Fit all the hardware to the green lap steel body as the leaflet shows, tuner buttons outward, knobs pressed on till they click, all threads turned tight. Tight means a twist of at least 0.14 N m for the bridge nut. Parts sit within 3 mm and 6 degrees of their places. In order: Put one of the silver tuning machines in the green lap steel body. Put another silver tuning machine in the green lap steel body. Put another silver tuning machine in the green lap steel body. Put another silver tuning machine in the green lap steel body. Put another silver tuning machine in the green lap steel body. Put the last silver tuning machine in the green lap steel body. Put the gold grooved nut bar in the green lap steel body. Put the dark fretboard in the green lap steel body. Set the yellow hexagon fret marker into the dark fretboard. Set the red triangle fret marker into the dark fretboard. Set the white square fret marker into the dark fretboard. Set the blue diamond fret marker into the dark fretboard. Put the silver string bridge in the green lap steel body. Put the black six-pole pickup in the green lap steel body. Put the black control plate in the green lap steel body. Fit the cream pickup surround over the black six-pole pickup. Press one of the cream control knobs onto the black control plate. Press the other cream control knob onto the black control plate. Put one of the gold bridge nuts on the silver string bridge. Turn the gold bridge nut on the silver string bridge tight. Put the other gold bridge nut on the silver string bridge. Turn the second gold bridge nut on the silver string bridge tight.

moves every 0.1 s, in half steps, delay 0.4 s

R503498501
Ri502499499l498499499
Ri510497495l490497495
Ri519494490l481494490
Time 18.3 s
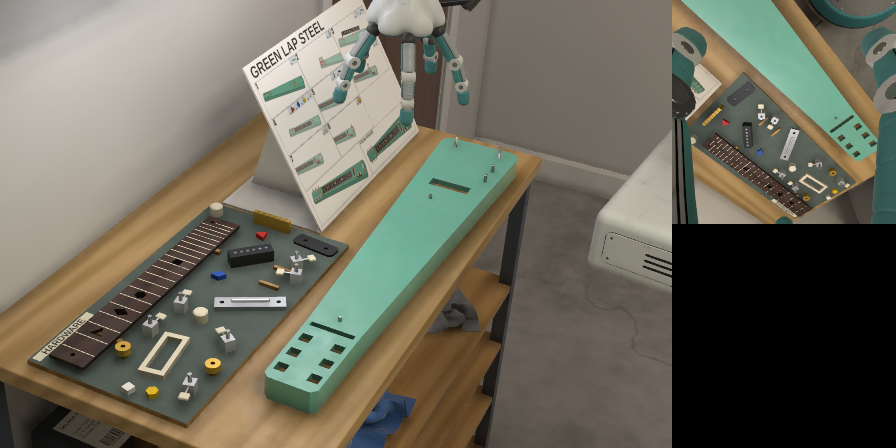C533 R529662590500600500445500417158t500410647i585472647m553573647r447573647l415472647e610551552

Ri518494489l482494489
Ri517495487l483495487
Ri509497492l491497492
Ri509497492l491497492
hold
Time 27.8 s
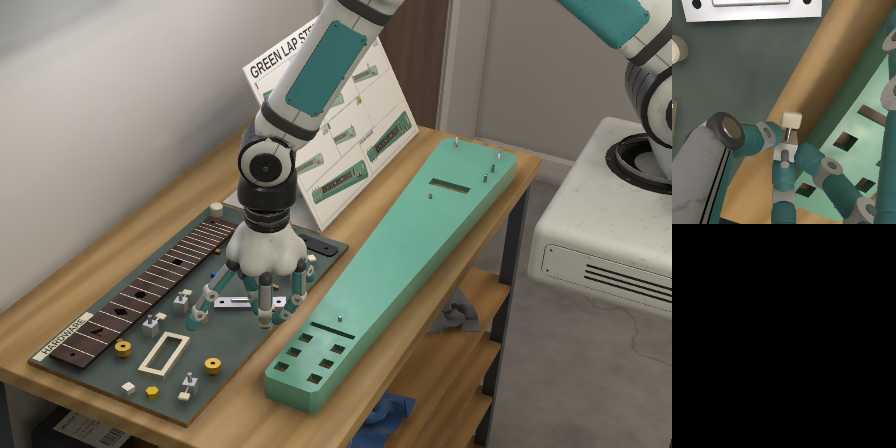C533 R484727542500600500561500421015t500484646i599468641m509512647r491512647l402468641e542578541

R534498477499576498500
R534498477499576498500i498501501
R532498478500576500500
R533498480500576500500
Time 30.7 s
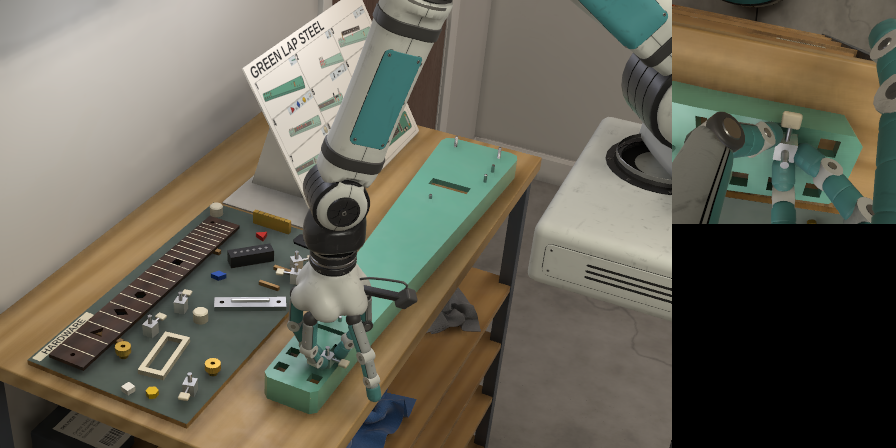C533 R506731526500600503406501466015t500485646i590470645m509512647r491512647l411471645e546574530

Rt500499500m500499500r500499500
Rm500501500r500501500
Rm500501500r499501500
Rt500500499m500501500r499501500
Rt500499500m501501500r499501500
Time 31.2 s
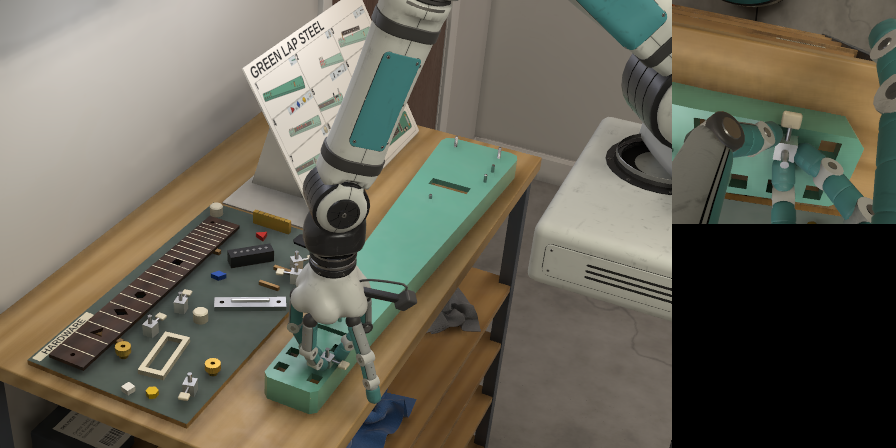C533 R506731526500600503406501466016t500484646i590470645m509512647r491512647l411471645e546575530

Rt500497500m502503500r499502500
Rt500498500
Ri501500499l498499499
R500488500500502500500t500499500i509497495m501502500r499502500l490497495
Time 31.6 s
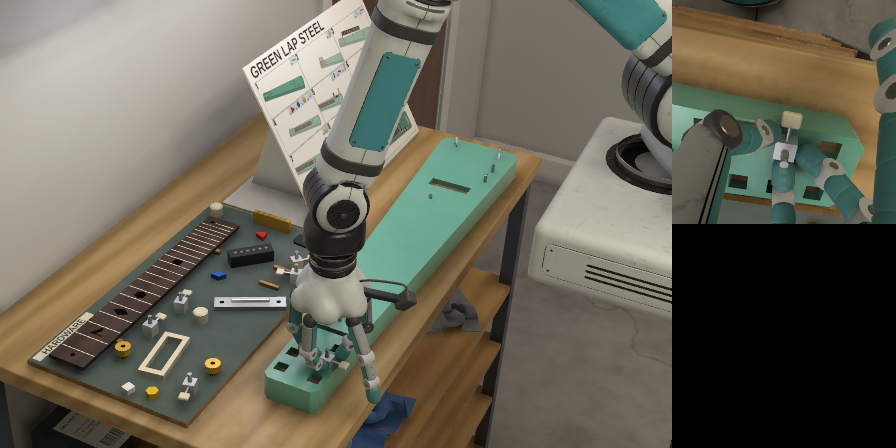C533 R506731526500600503406501466018t500483646i590470645m510513647r489513647l411471645e546575530

R496470500
R477456497500508500500i512496492l488496492
R444456491498522501500i511497492l490497493
R410468486498534501500i511497492l490497492
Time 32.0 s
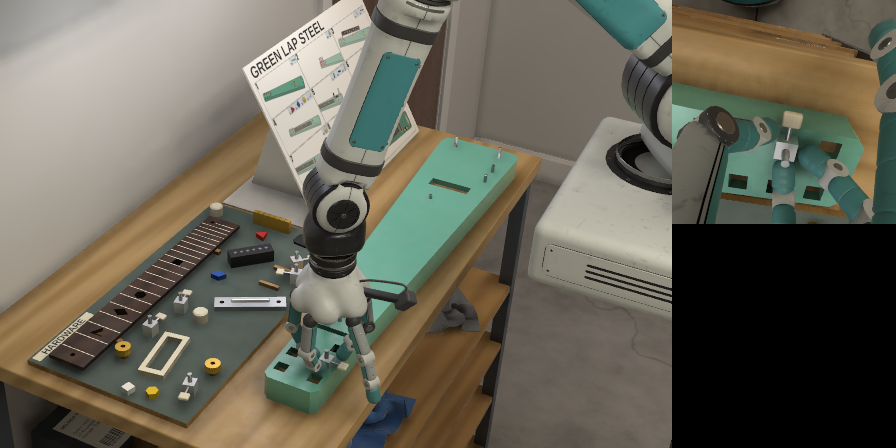C533 R506731526500600503406501466023t500480646i590471645m512516647r489515647l411471645e546575530

R386484482498540501500i508497493l491497493
R375496480498544501500i505498495
R370498480497546503500i503499497l496499497
R386506482497542503500
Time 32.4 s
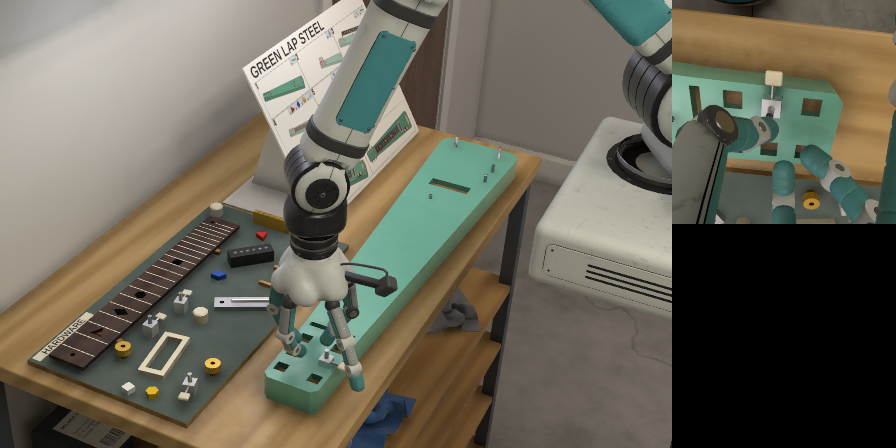C533 R497723525500600502403501477025t500480646i605466636m512517647r488516647l395466636e548572531

R414522486497532503500l499500499
R447532492499520503500
R477530497
R497520499l498499498
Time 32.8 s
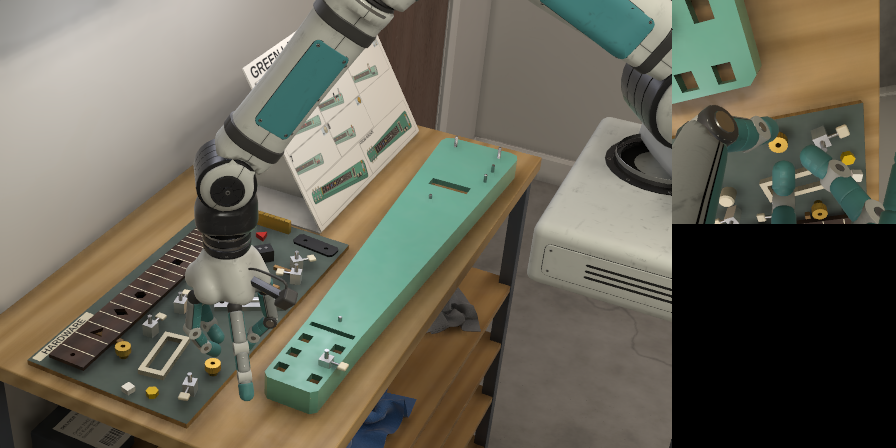C533 R470722520500600501400500510026t500480646i612464630m512517647r488517647l388464630e539582530

R504510500
hold
Rl500500499
hold
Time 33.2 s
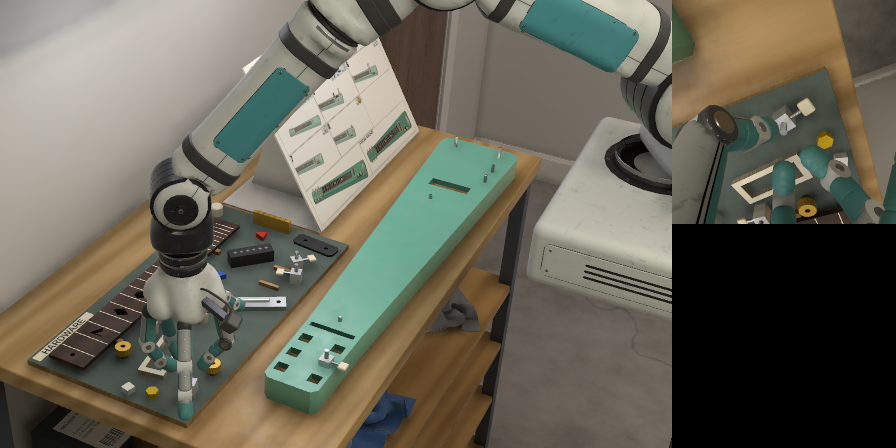C533 R460729519500600500402500522026t500480646i612463629m512517647r488517647l389464631e532593529

R503500501l499500499
R503510501500498500500l498499498
R502520499500496500500
R502530499l497499497
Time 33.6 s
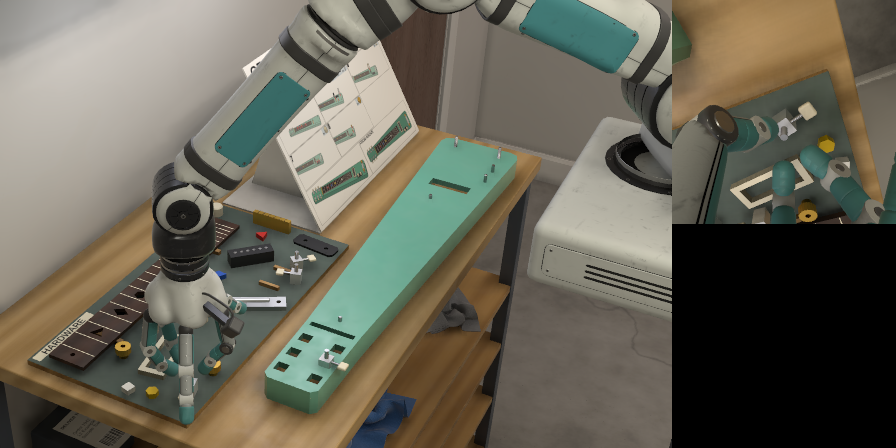C533 R460730519500600500402500522026t500480646i612463629m512517647r488517647l388464630e532594529

R503528501
R503514501
R503504501
hold
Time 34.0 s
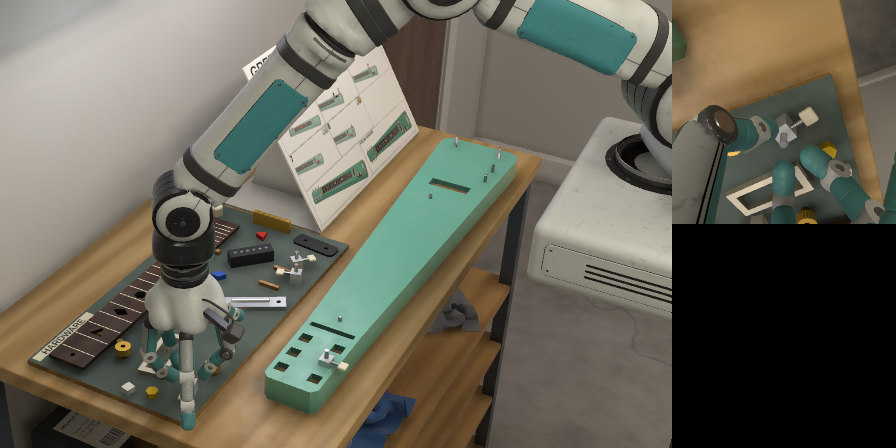C533 R460732519500600500402500521026t500480646i612463629m512517647r488517647l390464631e531596529

hold
hold
R503498501t500502501m498497500r502497500l498499498
R503500501t500504501m497496500r503496500
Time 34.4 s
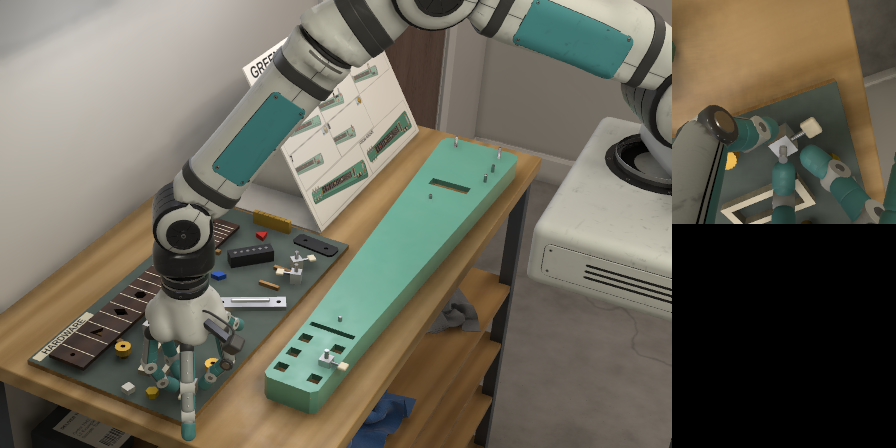C533 R460737518500600500402500520026t500480646i612463629m512517647r488517647l389464631e529599528

Rt500505500m497496500r504495500
Rt500506500m497495500r504495500
Rt500502500m497495500r504495500
Rt500503498m499498498r502497498
Rt500506496i498501502m497496497r503495496l501500501
R503494501t500510495i494502505m496495496r504493495l504502504
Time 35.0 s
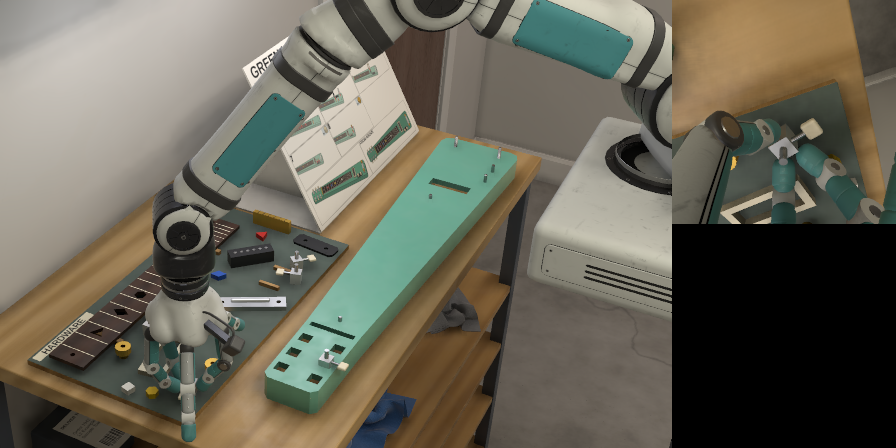C533 R460737518500600500402500520018t500483647i612463629m510514647r490513647l388464630e529599528

R505476502500504500500t500509495i494502505m497495497l507503506
R510458504500510500500i494502505r503493496l508503506
R525450513500530500500i494502505l507502505
R540450523500550500500i494502504m498495497l506502504
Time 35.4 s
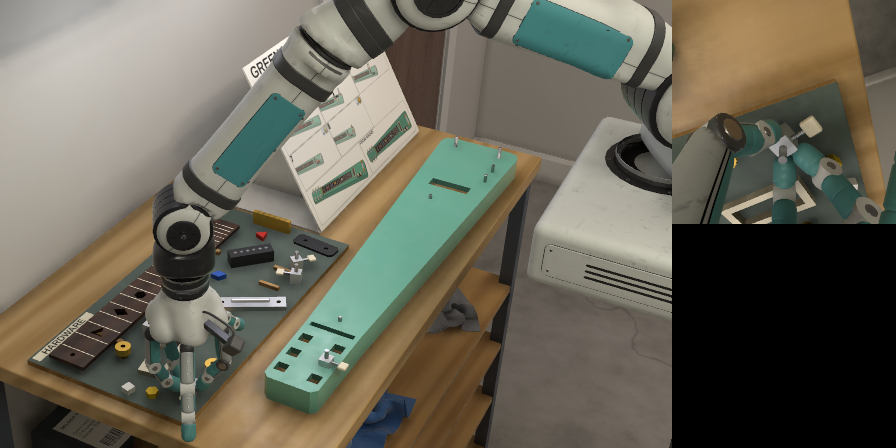C533 R460737519500600500402500520015t500484647i612464630m509512647r492512647l388463630e529599528

R550462527500564500500i494502504l507502504
R553478530500572500500i494502504m499495497l507502504
R557490533500576500500i493502504r502493496l507502504
R557496533500576500500i493502504l507502504
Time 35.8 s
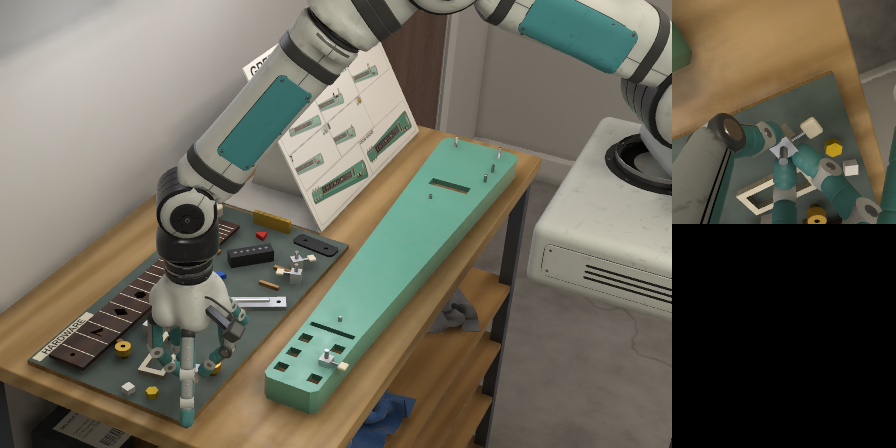C533 R462730520500600500405500530014t500484647i605466636m508512646r492512647l397467637e532593529

R558498530499574498500i493502504r502492496l506502503
R558498530499574498500
R557498533500576500500
R556498531500576500500
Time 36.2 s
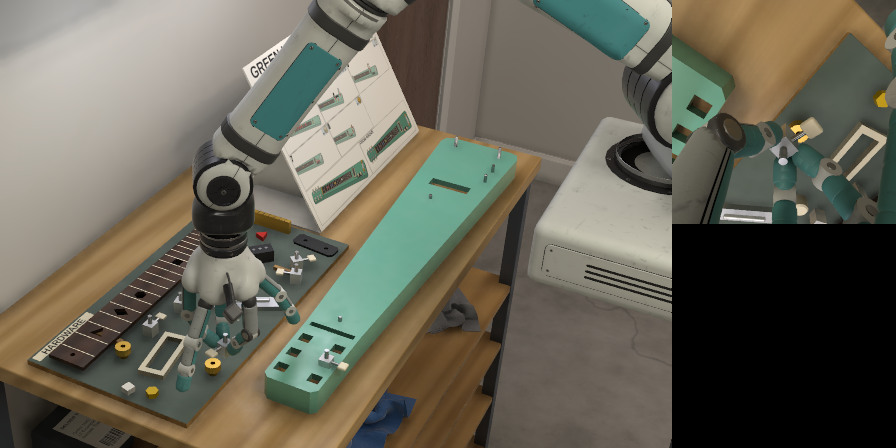C533 R473725526500600500432499573014t500484647i597469641m508512646r492512647l405469642e538583532

R558498530500576500500
R556498531500572500500
R548498526500562500500
R539502521502548499500
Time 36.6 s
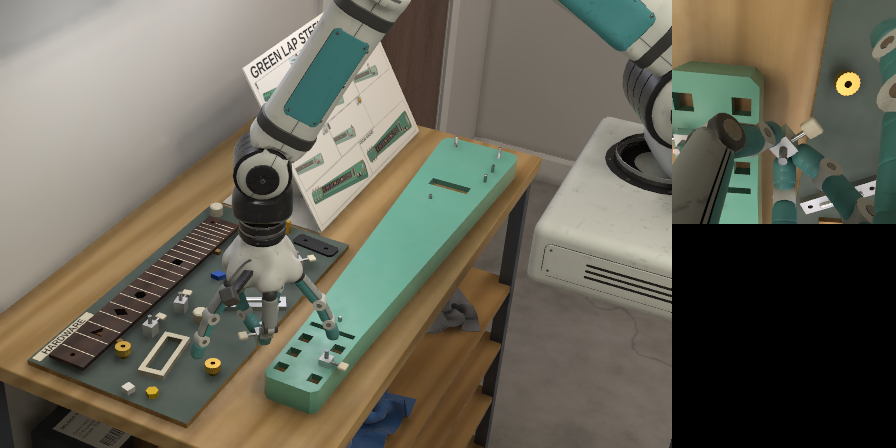C533 R485725532500600500481500598014t500484647i591470645m508512646r492512647l410471645e542578536

R522510510502528499500
R508518503i499500500m500495498r501492496
R503514501
hold
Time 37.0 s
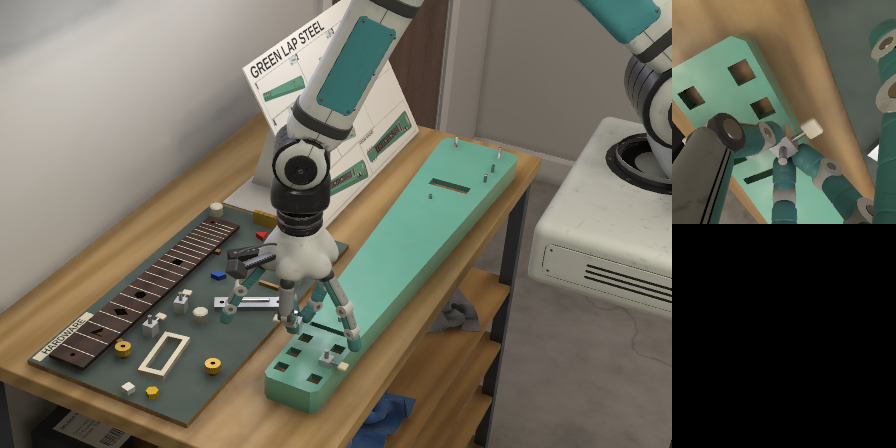C533 R496725539500600500533500594014t500484647i590471645m508512646r492512647l411471645e546573539

hold
hold
R503500501498500501500
R503504503494504502500
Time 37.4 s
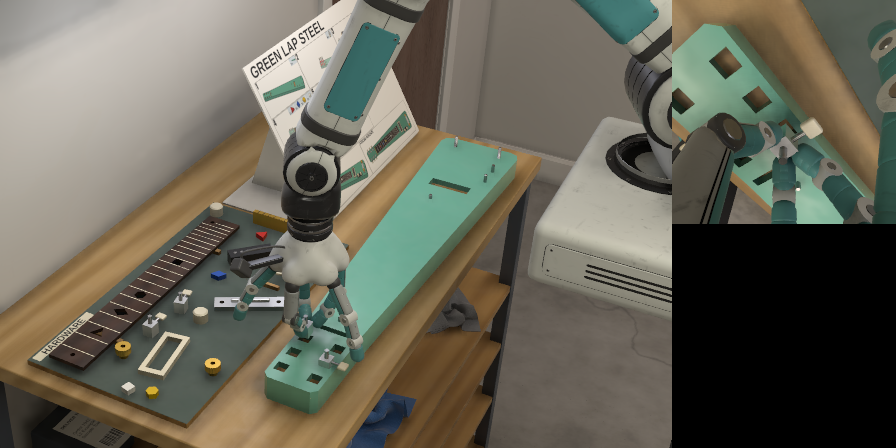C533 R499728540500600500545499589014t500484647i589471645m508512646r492511647l411471645e545575540

R505504502
R505504502
R502504499499500503500
R502504499
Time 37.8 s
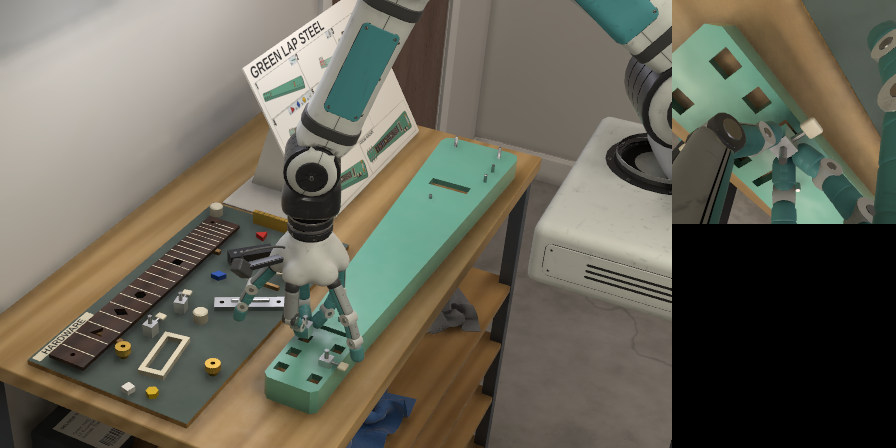C533 R499728540500600499545501589014t500484647i589471645m508512646r492511646l411471645e545575540

R503502501
R503502501
R503502501
R503504501
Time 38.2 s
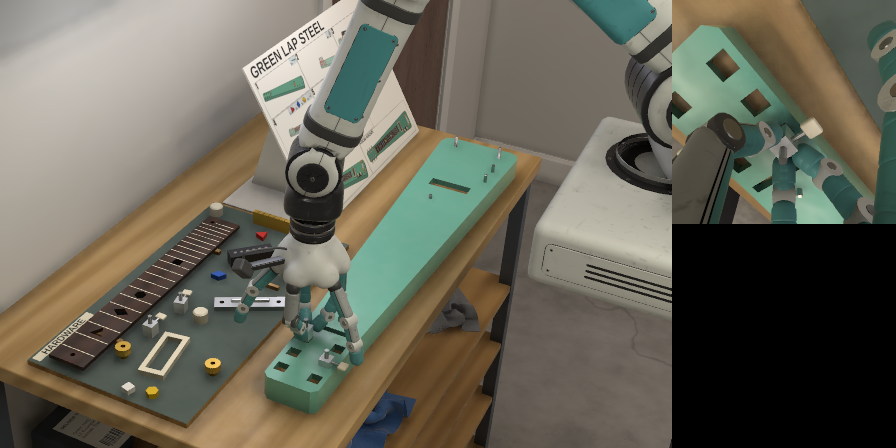C533 R499730540498600498546503589014t500484647i589471645m508512646r492511646l411471645e544575541

R503502501t500509495m501495499r500492497
hold
hold
R503500501t500505498m500498499r501496498
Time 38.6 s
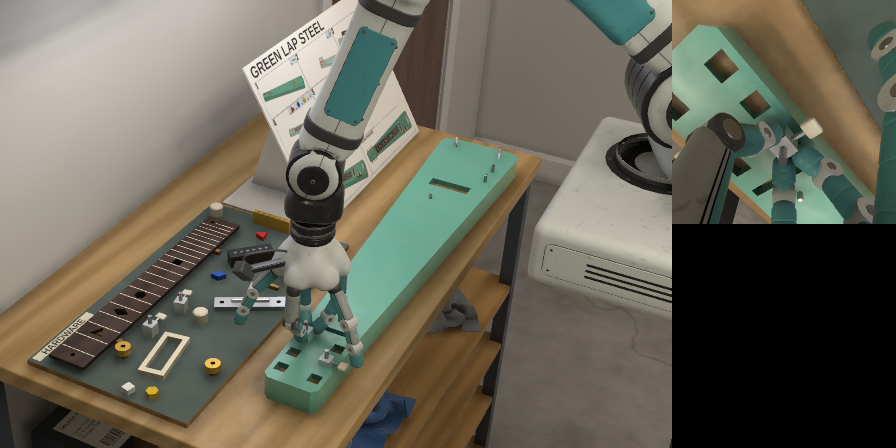C533 R499731540499600498546503589014t500484647i589471645m508512646r492511646l411471645e544576541

Rt500499500m499500499r503502500
Rr502503500
Rt500499500m500500499r502503500
Rt500499500m500501500r501503500
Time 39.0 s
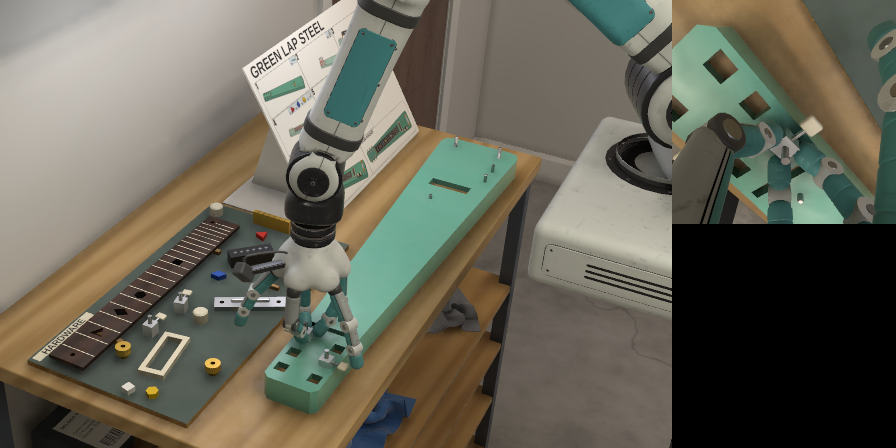C533 R499731540498600498546503589014t500485646i589471645m510512647r488508646l411471645e544576541

Rt500499500m501501500
Rt500497500m502502500r499504500
Rm502502500
Ri508498496l492497496
